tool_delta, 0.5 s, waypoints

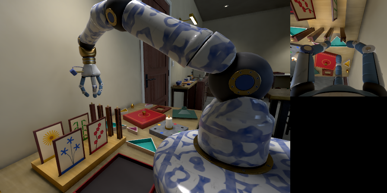R -269 130 650, 1 100 0, -51 1 86, 47, tips 0 -32 147, 27 16 147, -27 16 147. Base. Camera 364, -1 23 97, 100 3 0

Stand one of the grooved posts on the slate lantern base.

R515511518499500501501t500500500i500500500m500500500
